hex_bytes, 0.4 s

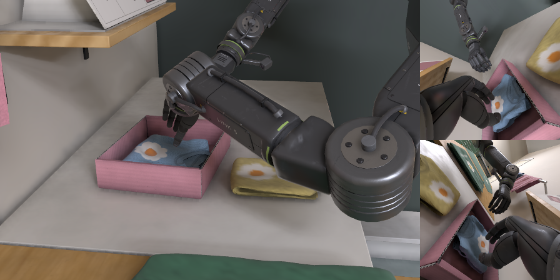R -11 319 1022, -41 91 -10, -33 -25 -91, 26, tips 13 20 104, 18 59 105, 4 59 105, -11 59 102, -23 61 92. L -59 321 847, -32 90 29, -13 26 -96, 26, tips 13 -20 105, 18 -58 105, 3 -59 105, -11 -59 102, -23 -61 92. Base. Camera 429, 0 37 93, 100 1 0

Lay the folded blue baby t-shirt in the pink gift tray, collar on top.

8287476FE8978308A35F48007507FE7FE8BD8008008B68017FD8D37FB8008BB80186D8656D571780B7406388018BA80080074780080274B802800761801801754800800800800
